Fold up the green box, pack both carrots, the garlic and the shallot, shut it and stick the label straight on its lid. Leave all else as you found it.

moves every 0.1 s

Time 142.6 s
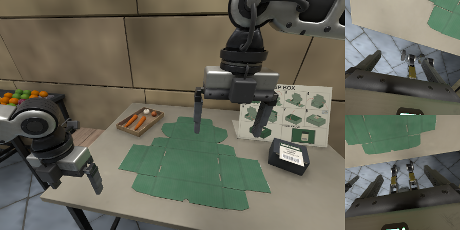C529 R528547314500600500599500489110e591503280 L438590310500600502599500488110e378531269 E506530

hold
hold
hold
hold
R498500499499501501500
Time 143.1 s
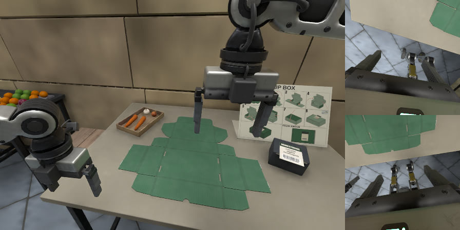C529 R528547314500600500599500489110e591503280 L438590310500600500599500488110e378532269 E506530

R494501498499502504500
R490502496498504507500
R487502494496507510500e504503499
R483501493494509512500e505502498
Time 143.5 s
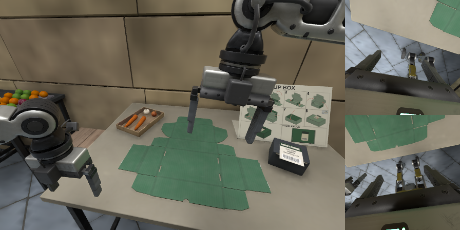C529 R523548312488599496597511481110e592504280 L438590310500600500599500488110e378531269 E506530

R479500491493511515500e506504498
R475498489491513517500e508506498
R473494489489516520500e509508498
R470489489486518522500e510509497
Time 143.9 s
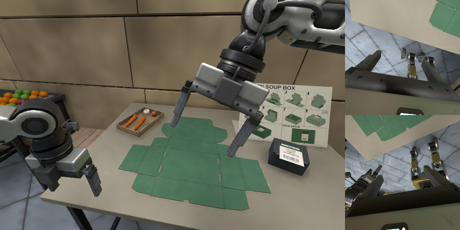C529 R512546307460591487585531457110e596507279 L438590310500600500599500488110e378531269 E506530

R469484490482520523500e510509497 Le500497500
R469478492479523524500e512510496
R471472495476525525500e513511495
R474467500472527526500e513511494
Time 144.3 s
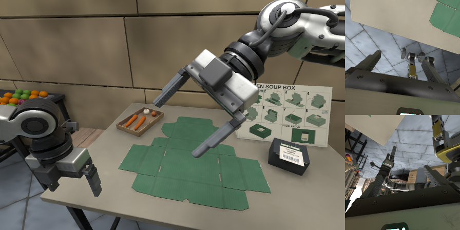C529 R499535304425564482550536421110e600511277 L438590310500600500599500488110e378531269 E506530

R478462507467528527500e514513494
R485459515463529527500e514513493
R493457523460530527500e514514492 L500500500
R502459531457530528500e514514491
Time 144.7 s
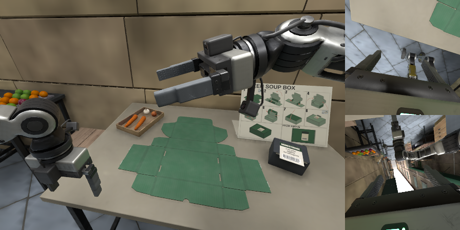C529 R494518312402521498501492400110e606516274 L438590310500600500599500488110e378531269 E506530

R512464539454529529500
R522473546451529529500
R531483551449529529500
R540496552448528530500
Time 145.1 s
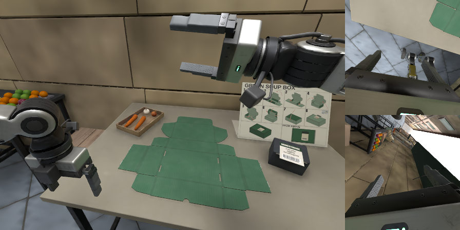C529 R505508332408491538483423439110e612521270 L438590310500600500599500488110e378531269 E506530

R547510551448528531500
R552524547448529531500
R556538539448529530500
R557550528449529529500
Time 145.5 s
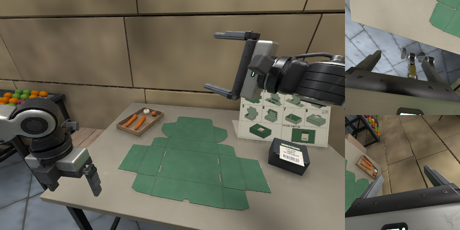C529 R528520351437501578516402515110e618527264 L438590310500600500599500488110e378531269 E506530

R556559517451529528500
R554565504453530526500
R550568491455531523500
R546568479457531520500
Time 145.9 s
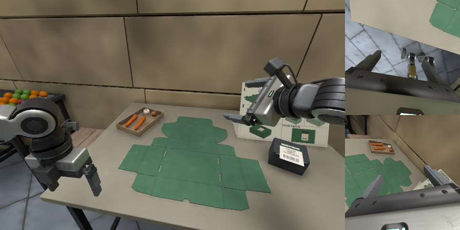C529 R550549350468542585565444552110e622531257 L438590310500600500599500488110e378531269 E506530

R541565469459530518500
R536560460462529515500
R531554454464527511500
R526546450466526508500
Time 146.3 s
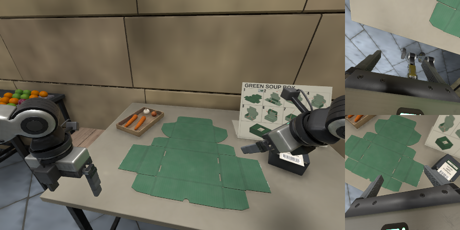C529 R565574332487579559592488537110e625534251 L438590310500600500599500488110e378531269 E506530

R522538448469524506500
R519530449472521503500
R515523452475518502500
R512517456478516501500
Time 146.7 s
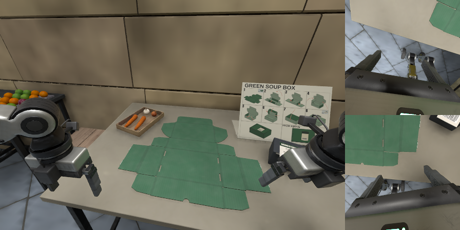C529 R573586310495596526600503508110e627535246 L438590310500600500599500488110e378531269 E506530

R510512461481514499500
R509509467484511498500
R507506473487508499500
R505503480490506499500
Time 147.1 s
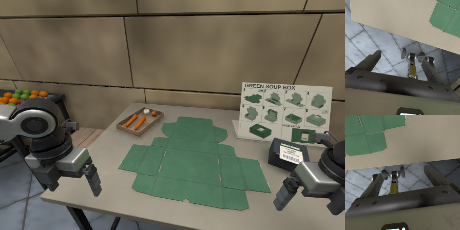C529 R576589296499600504600501492110e627536243 L438590310500600500599500488110e378531269 E506530

R503502487494504499500
R501501494497502499500
hold
R500500500
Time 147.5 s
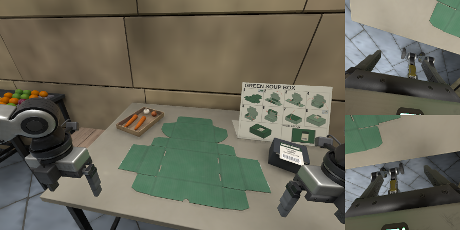C529 R577590294500600500599500489110e628536243 L438590310500600500599500488110e378531269 E506530

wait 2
B500500501
B500500507
B500500516
B500500525
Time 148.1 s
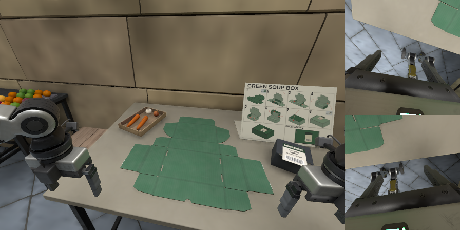C529 R577590294500600500599500489110e627536243 L438590310500600500599500488110e378531269 E506530

L499500500500499500500 B500500534
B500500542
R499500501 L499500499 B500500550
B500500557
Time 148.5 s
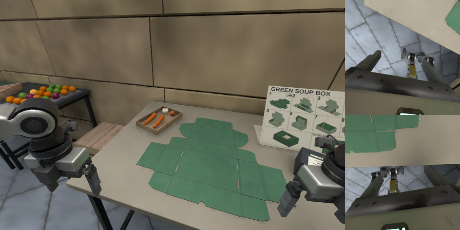C529 R577590294500600500599500489110e627536243 L438590310500600500599500489110e378531269 E506530

B500500563
B500500569
B500500574
B500500577
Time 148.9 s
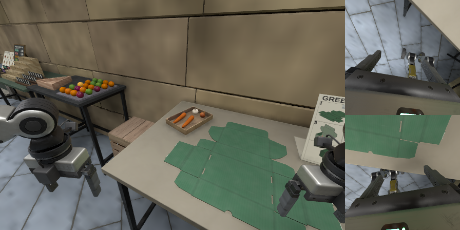C529 R577590294500600500599500489110e627536243 L438590309500600500599500489110e378531269 E506530

B500500579
B501500581
B501500581
L499500500 B500500580
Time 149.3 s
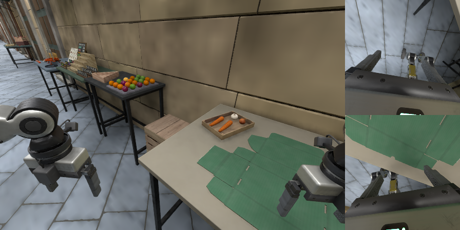C530 R577590294500600500599500489110e627536243 L438590309500600500599500489110e378531268 E506530

B500500579
B500500576
B500500572
B500500567
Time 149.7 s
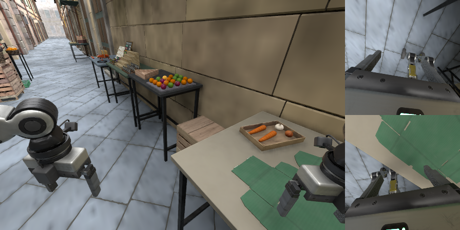C530 R577590294500600500599500489110e627536243 L437590309500600500599500489110e378531268 E506530

L501500500 B500500562
B500500555
B500500547
B500500539
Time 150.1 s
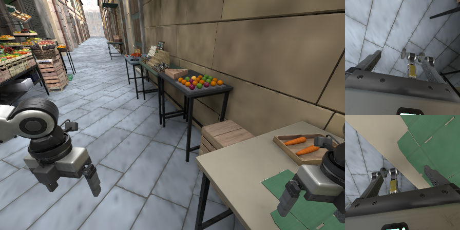C530 R577590294500600500599500489110e628536243 L438590309500600500599500489110e378531269 E506530

B500500531
B500500523
L501500501 B500500513
R501500499 B502500504
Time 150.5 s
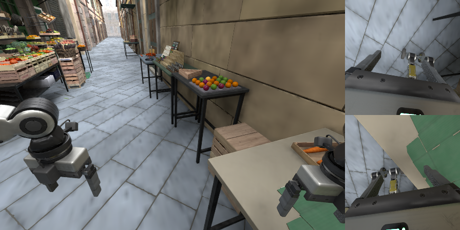C529 R577590294500600500599500489110e628536243 L438590310500600500599500489110e378531269 E506530

B510500498
B524500494
B538500491
B549499488
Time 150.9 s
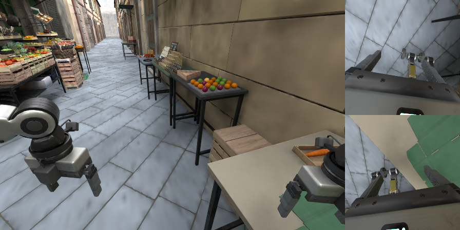C529 R577590294500600501599500489110e628536243 L438590310500600500599500489110e378531269 E506529

B557499486
B560499485
B558500486
B553500487
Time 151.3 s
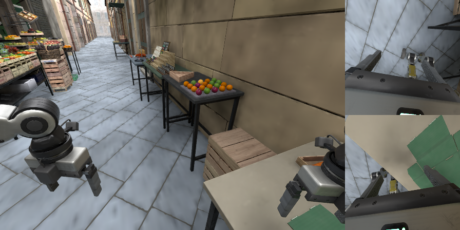C530 R577590294500600500599500489110e628536242 L438590310500600500599500489110e378531269 E506530

B544499489
B532499492
B518500496
B505500498
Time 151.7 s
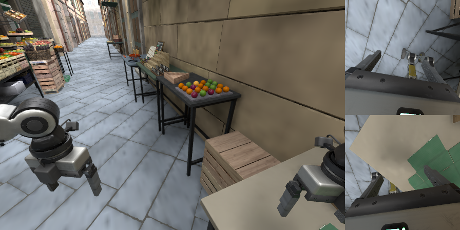C530 R577590294500600500599500489110e627536242 L438590309500600500599500489110e378531268 E506530

B499500494
B499500486
B500500477
B501500469
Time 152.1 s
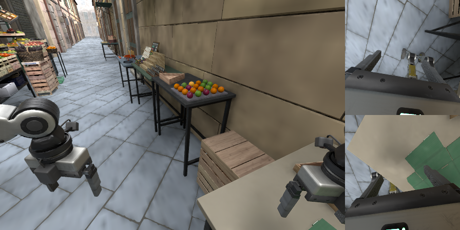C530 R577590294500600500599500489110e628536242 L438590310500600500599500489110e378531269 E506530

R501500499 L501500500 B501500462
L501500500500501500500 B501500456
B501500449
B502500442
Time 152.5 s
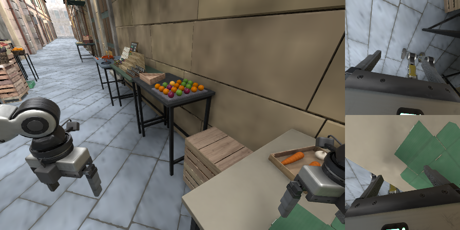C529 R577590294500600500599500489110e628536242 L438590310500600500599500488110e378531269 E506530

B502500437
B501500432
B501500428
L501499500 B501500424
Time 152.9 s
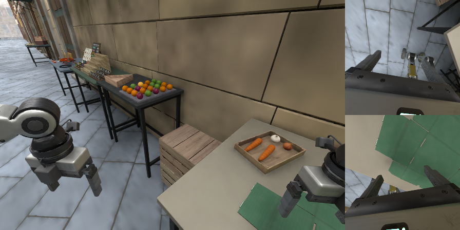C529 R577590294500600500599500489110e628536242 L438590310500600500599500488110e378531269 E506530

B501500421
B502500419
R501499499500501500500 L500500500 B502500418
B501500418
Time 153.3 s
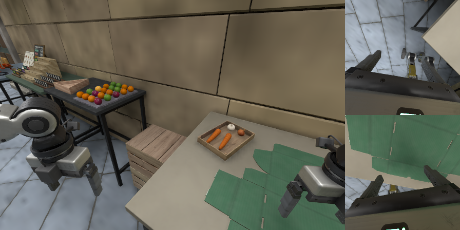C530 R577590294500600500599500488110e628536242 L438590310500600500599500488110e379531269 E506530

R500500500 B501500418
B502500418
B502500420
B501500423
